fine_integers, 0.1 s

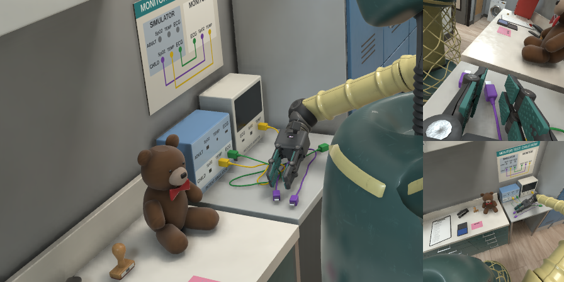R 752 -197 50, -52 75 -41, 82 57 0, 31. Base. Camera -629 703 905, 81 -42 -41, -50 -86 -10
75189,-19721,5036,-9483,-18088,-6150,3118,0,0,0

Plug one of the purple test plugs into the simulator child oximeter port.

75106,-19402,4598,-9479,-18017,-6124,3118,-3,0,-2
